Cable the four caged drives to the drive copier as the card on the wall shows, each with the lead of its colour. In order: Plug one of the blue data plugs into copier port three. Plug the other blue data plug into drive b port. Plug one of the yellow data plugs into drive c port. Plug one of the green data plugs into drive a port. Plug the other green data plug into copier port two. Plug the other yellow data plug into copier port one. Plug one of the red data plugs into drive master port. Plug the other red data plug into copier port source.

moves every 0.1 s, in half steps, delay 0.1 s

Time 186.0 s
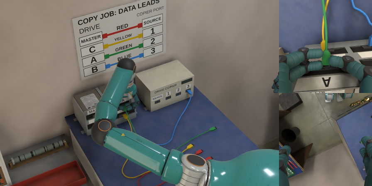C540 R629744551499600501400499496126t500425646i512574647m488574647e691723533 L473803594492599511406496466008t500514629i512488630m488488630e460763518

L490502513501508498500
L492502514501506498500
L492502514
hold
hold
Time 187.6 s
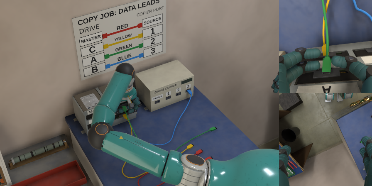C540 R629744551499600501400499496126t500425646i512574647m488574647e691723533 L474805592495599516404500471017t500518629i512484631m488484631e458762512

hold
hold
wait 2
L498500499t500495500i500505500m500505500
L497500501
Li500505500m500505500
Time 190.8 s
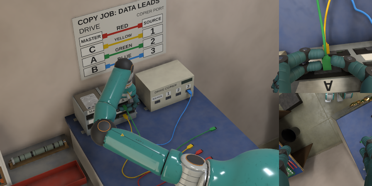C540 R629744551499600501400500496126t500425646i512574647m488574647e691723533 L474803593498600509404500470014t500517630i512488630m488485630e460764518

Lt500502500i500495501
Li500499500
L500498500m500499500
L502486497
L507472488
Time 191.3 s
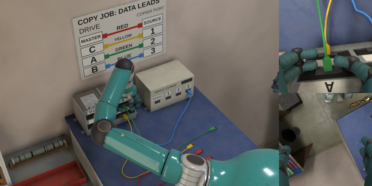C540 R629744551499600501400499496126t500425646i512574647m488574647e691723533 L475803593498600508404500471026t500522629i512479630m488479631e460764517

L518466469494500499500
L533468452488504497500
L564482454488518497500i500500501
L596498466492536498500e508494514
L617514483494548499500
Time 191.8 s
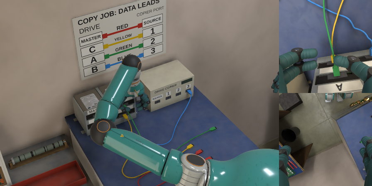C540 R629744551500600501400500496126t500425646i512574647m488574647e691723533 L486797583500600502402500480026t500522629i512479630m488479631e460761516

L623522496497554498500
L625526501498556499500
L625526501500556500500
L625524501501556498500e546516571
L626526500499556497500e554512569
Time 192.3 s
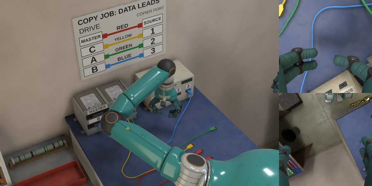C540 R629744551500600501400500496126t500425646i512574647m488574647e691723533 L519803582499600500404499530026t500522629i512479631m488479631e467765530

L626526500499556497500
L623526500500554500500
L619524503500554500500
L613524502499552497500e578494553
L598526500501544498500e569488541
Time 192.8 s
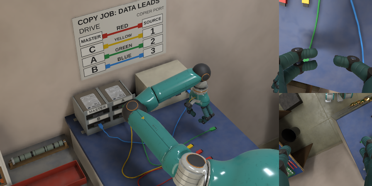C540 R629744551500600501400500496126t500425646i512574647m488574647e691723533 L552809583500600500432500573026t500522629i512479631m488479631e485769550

L576526501501534498500
L544530500498520499500
L518524501501508498500
L503518499
L500506500
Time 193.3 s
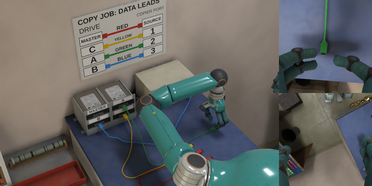C540 R629744551499600501400500496126t500425646i512574647m488574647e691723533 L566816583500600500449500586026t500522629i512479631m488479631e497770557

hold
hold
L493516491500506500500
L490532485499510502500t500498499i500502499m500502499
L493536489t500498500i500502500m500502500
L498528496500502500500t500498499i500502499m500502499
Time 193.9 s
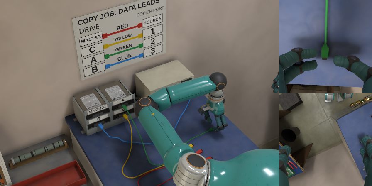C540 R629744551499600501400499496126t500425646i512574647m488574647e691723533 L565820582500600500452500588025t500521629i512479631m488479631e496773556

L500522500t500496499i500504499m500503499
L500514500t500501500i500501500m500500501
L500508500t500501501m500500501
Li500498501
hold
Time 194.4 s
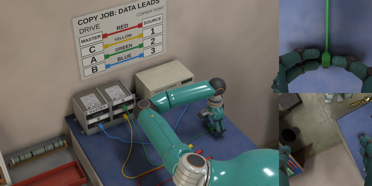C540 R629744551499600501400499496126t500425646i512574647m488574647e691723533 L565825581500600500453500588020t500519628i512483630m488482630e495775556

hold
L500504500t500496501i500504501m500504501
L500502500
Lt500496501
L500502500t500496500i500505500m500505500
Li500505500m500505500
L500500500t500502500i500505500m500505500
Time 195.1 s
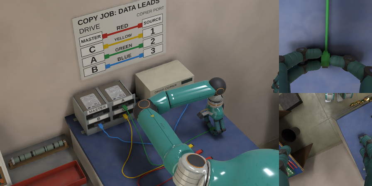C540 R629744551499600501400499496126t500425646i512574647m488574647e691723533 L565825581500600500453500588012t500515630i512486631m488486631e495775556

Lt500499498i500502499m500501499
Lt500493495i500505496m500505496
Lt500487492i500508495m500508495
Lt500487493i500509495m500509495
Lt500487493i500511494m500510495
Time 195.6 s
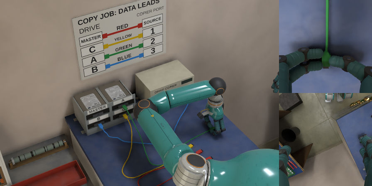C540 R629744551499600501400499496126t500425646i512574647m488574647e691723533 L565825581500600500453500588009t500514628i512488630m488488630e495775556

hold
hold
L500496500
L500490500
L500484500
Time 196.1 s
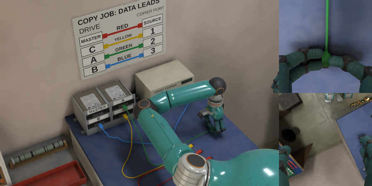C540 R629744551499600501400499496126t500425646i512574647m488574647e691723533 L565824581500600500453500588008t500514629i512488630m488488630e495775556

L499478502
L491472511500496500500
L482466522500486500500
L475468531501468498500
L469474540501448498500
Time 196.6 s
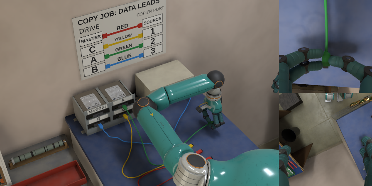C540 R629744551499600501400499496126t500425646i512574647m488574647e691723533 L562817584500600500447500585008t500514629i512488630m488488630e495772556

L463480548503432499500
L462482549504424500500
L461482551504420500500e492482493
L461484551504422500500e496482495
L462484552504422500500e501484498
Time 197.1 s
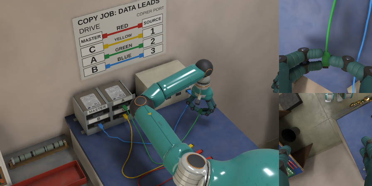C540 R629744551499600501400499496126t500425646i512574647m488574647e691723533 L552811597500600503406499534008t500514629i512488630m488488630e492768554

L462484552504420500500
L460488556505422503500
L459496557505428503500
L461516558503450502500
L465530556502472501500
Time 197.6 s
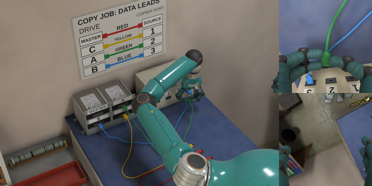C540 R629744551499600501400499496126t500425646i512574647m488574647e691723533 L541809612496600505406498465008t500514629i512488630m488488630e494766555

L475532543502488501500
L484522530
L493510517
hold
hold
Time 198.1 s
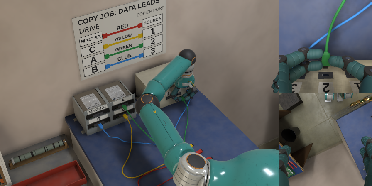C540 R629744551499600501400500496126t500425646i512574647m488574647e691723533 L536815621496600505409498458008t500514629i512488630m488488630e497769557

hold
L494498510499500502500
L489498519498500503500
L491498516498500503500i500512493
L495500509
L496500507
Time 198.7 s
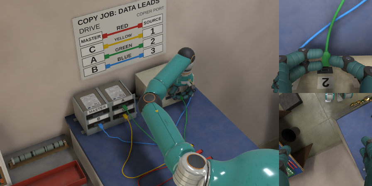C540 R629744551499600501400500496126t500425646i512574647m488574647e691723533 L534814623494600504409496458008t500514629i512488630m488488630e500769558

L497500505
L498500503
hold
hold
L501500503
hold
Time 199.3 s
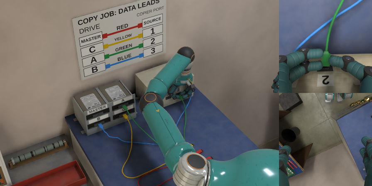C540 R629744551499600501400499496126t500425646i512574647m488574647e691723533 L534814624494600504409496458008t500514629i512488630m488488630e501769558

L501500503
L500500504500502500500
L500500504502504501500
L497500505502506501500
hold
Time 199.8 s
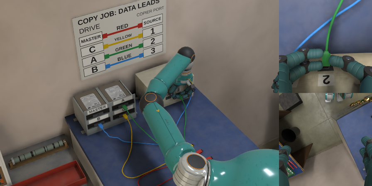C540 R629744551499600501400499496126t500425646i512574647m488574647e691723533 L534814625493600505409496459008t500514629i512489630m488489630e501769558

hold
L496500507504504500500
L495500509508508502500
L495502509508508502500
L494502510508508502500
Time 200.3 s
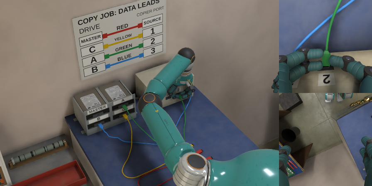C540 R629744551499600501400499496126t500425646i512574647m488574647e691723533 L534814625492599509407496464008t500514629i512489630m488489630e500769558

L494500510
hold
hold
L495500509502504501500
L492500509503508499500
L492502509503508499500
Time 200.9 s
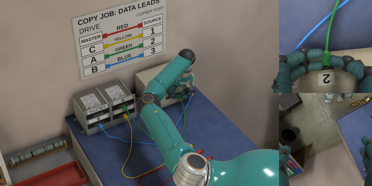C540 R629744551499600501400499496126t500425646i512574647m488574647e691723533 L533814625492599511406496467008t500514629i512489630m488489630e498769557

L494502510502506501500
L494502510
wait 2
L495502509t500493497i500507497m500505498
L496502507501500498500t500500501i500501500m500501500
L499504502503500495500t500502500i500499500m500499500
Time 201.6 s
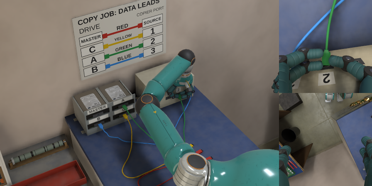C540 R629744551499600501400499496126t500425646i512574647m488574647e691723533 L533814625492599513404496472008t500514629i512489630m488489630e497769557

L500508496504500493500t500503500i500497500m500497500e480500491
L503510490503500490500t500504500i500496500m500496500e477502489
L505508487503500490500t500503500i500496500m500497500e477504489
L503502490
hold
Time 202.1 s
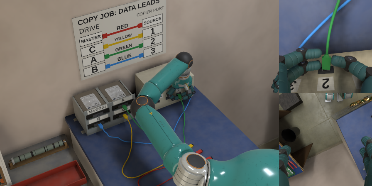C540 R629744551499600501400499496126t500425646i512574647m488574647e691723533 L534816624498599516404503472016t500518629i512485630m488485630e492769554

Lm500499500
Lt500499500
L500500500498500499500t500495500i500504500m500504500
L500498500494500499500t500494500i500505500m500505500
L499498502488500497500
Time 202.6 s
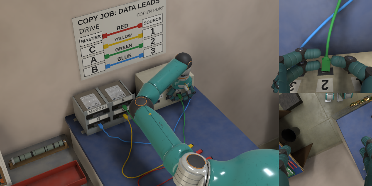C540 R629744551499600501400499496126t500425646i512574647m488574647e691723533 L534815623499599515404504472014t500516629i512485630m488486630e492769554

L499498502t500501500i500505500m500500499
Li500505500m500499500
Li500505500
Li500505500
L502500501498500499500i500505500
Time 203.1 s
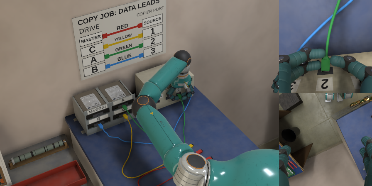C540 R629744551499600501400500496126t500425646i512574647m488574647e691723533 L534815623500599511404503471010t500516629i512492631m488486631e494769555

L503500502497500498500i500505500
L505498503i500506500
L507496504t500496499i500502498m500503499
L505496508t500490495i500506495m500507496
L502498508t500484491i500510492m500511494
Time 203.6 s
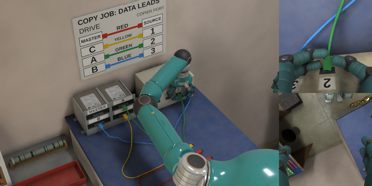C540 R629744551499600501400500496126t500425646i512574647m488574647e691723533 L535815624501600509404504471009t500518630i512496632m488486631e495769556

L498500511t500484490i500511492m500510494
L499500513t500485491i500511493m500508496
L498500515t500486492
L494500515
L492502514m500509496
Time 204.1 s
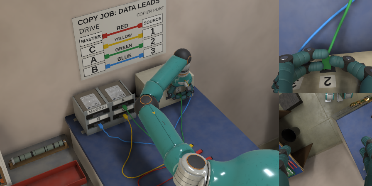C540 R629744550499600501400499496126t500425646i512574647m488574647e691723533 L535814624501600509404504471004t500514629i512497630m488490629e496769556

L492502509t500486492
Li500511494
L495502509
Lm500510495
hold
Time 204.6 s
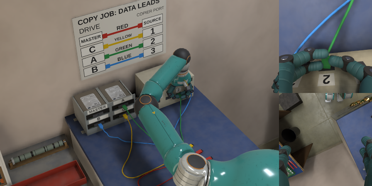C540 R629744551499600501400499496126t500425646i512574647m488574647e691723533 L534814625501600509404504471003t500513629i512497630m488489630e496769556

hold
L500502504t500491495i500505496m500506497
L504502500t500501499i500493499m500497499
L505504499t500507500i500486500m500491501
L506504497t500507500i500484500m500490501
Lt500507500i500486500
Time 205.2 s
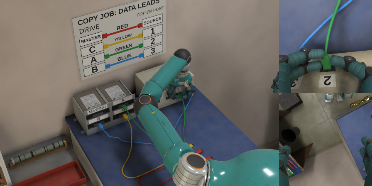C540 R629744551499600501400500496126t500425646i512574647m488574647e691723533 L535815625501600510404504471014t500517629i512488630m488485630e496769556

Lt500503501i500493501m500495501
Lt500501500i500498500
Li500501500
L500500500i500501500m500497501
L502488497
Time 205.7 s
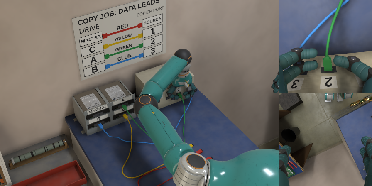C540 R629744551499600501400499496126t500425646i512574647m488574647e691723533 L535815624501600509404504471025t500522629i512479630m488480630e496769556

L504474489497500501500
L515464471495500501500m500499500
L523464449489502503500m500501499
L523474421487520502500e475482483
L516490398488540500500
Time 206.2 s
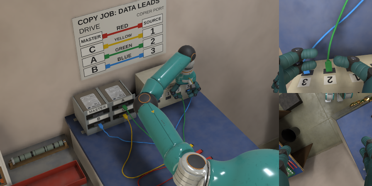C540 R629744551499600501400499496126t500425646i512574647m488574647e691723533 L539807616500600504404501474026t500522629i512479631m488478631e496766555

L505502385493558500500m500501500
L498512378497570501500
L494514376498574499500
L494514373498576499500e440498448
L495514379497574501500
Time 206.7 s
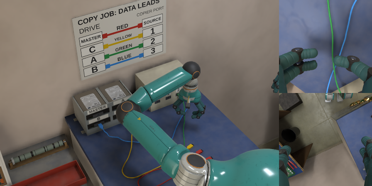C540 R629744551499600501400499496126t500425646i512574647m488574647e691723533 L540809584500600501405500531026t500522629i512479631m488479630e480766545

L495514386497568501500
L495516402497560498500
L496520424497548498500
L499524455498528499500
L501526482498512499500
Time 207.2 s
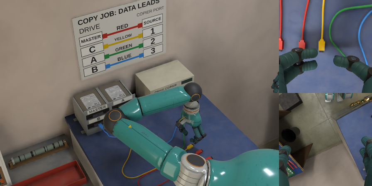C540 R629744551499600501400499496126t500425646i512574647m488574647e691723533 L539814558500600501434500575025t500522629i512479631m488479630e469766534

L500518496
hold
hold
hold
L498518499500496500500t500499500i500501500m500501500
L499534497500494500500t500497499i500503499m500503499
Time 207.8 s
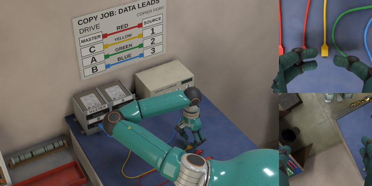C540 R629744551499600501400499496126t500425646i512574647m488574647e691723533 L539817557500600500436500577025t500522629i512479631m488479630e468768533

L499534497t500499500i500501500m500501500
L500526500t500497499i500503499m500503499
L500522500t500500501i500501500m500501500
L500516500i500500501
L500508500i500499501
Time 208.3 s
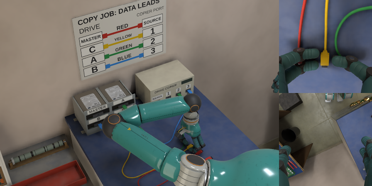C540 R629744551499600501400499496126t500425646i512574647m488574647e691723533 L539825557500600500434500576020t500519629i512482630m488482630e468771533

Lm500499501
Lt500501500
hold
Lt500496500i500504500m500503501
L500504500i500505500m500504501
L500502500t500496501i500505500
L498502499t500496500i500505499m500504500
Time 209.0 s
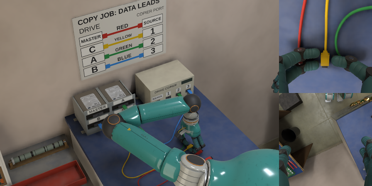C540 R629744551499600501400499496126t500425646i512574647m488574647e691723533 L539825557501600500434501576017t500518629i512484631m488483630e467771533

L498500499i500505500m500505500
Lt500497500i500505500m500505500
Lt500501500i500501500m500505500
Lt500495497i500504498m500504498
Lt500489493i500508495m500508495
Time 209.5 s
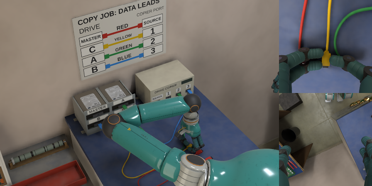C540 R629744551499600501400499496126t500425646i512574647m488574647e691723533 L539824557501600500435500576010t500515630i512489631m488488631e468771533

Lt500485491i500512493m500510493
Lm500510494
hold
hold
Lt500487492i500511494m500509495
Lt500490494i500509495m500507496
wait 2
L500496500
L500490500
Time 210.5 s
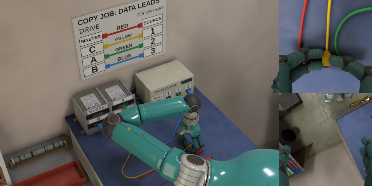C540 R629744551499600501400499496126t500425646i512574647m488574647e691723533 L538824556500600500434500576008t500514629i512489631m488489630e468771533

L500484500
L501480503
L499472513500496500500
L496468526500492500500
L491470546500474500500
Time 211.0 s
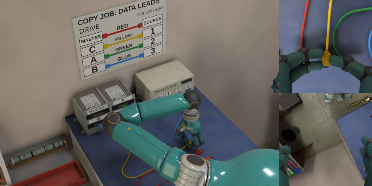C540 R629744551499600501400500496126t500425646i512574647m488574647e691723533 L538820558500600500434500575008t500514629i512489631m488489630e468769533

L489474566503456499500
L487478578504440500500
L487480585504432500500
L485482589504428500500
L484482590504426500500t500489494m500508496e528492528
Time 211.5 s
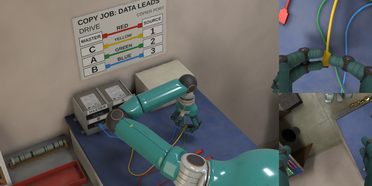C540 R629744551500600501400500496126t500425646i512574647m488574647e691723533 L535812575501600502409500540008t500514629i512489631m488489630e472768537

L486482591506428501500t500488493i500511494m500509495e533490531
L486482591505428503500t500487492m500510495e538492534
L483488592505430503500t500486491i500512493m500511494e539494532
L478500592505438503500
L476520576503462502500
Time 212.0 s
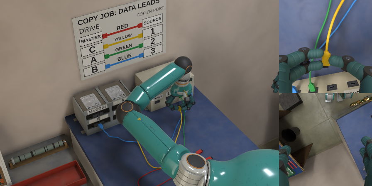C540 R629744551500600501400500496126t500425646i512574647m488574647e691723533 L531808600497600504403499474008t500514629i512489631m488489630e481766546

L475534557503484502500
L478532541
L486520527
L493508512t500490493i500510494m500508495
L498504503t500490494i500509495m500508496
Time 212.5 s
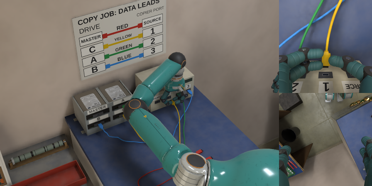C540 R629744551500600501400500496126t500425646i512574647m488574647e691723533 L525814614495600505410498457008t500514629i512489631m488489630e487769551

hold
L500500500
L499500502
L494498510501500498500
L490498517500502496500
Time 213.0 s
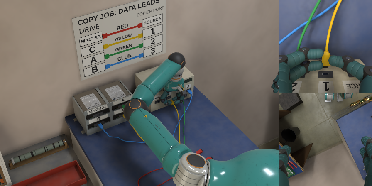C540 R629744551499600501400499496126t500425646i512574647m488574647e691723533 L524814615495600506410498457008t500514629i512489631m488489631e487770551

L493498517
L496500511
L498500508
L497500505
Lt500489493i500511494m500509495
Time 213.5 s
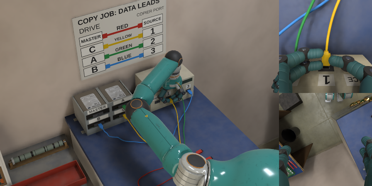C540 R629744551499600501400499496126t500425646i512574647m488574647e691723533 L523814618497600506409500458008t500514629i512489631m488489631e488770552

Lt500488492i500512493m500510494
Lt500487491i500513492m500511493
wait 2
L496500502
L495498501
hold
L494498503
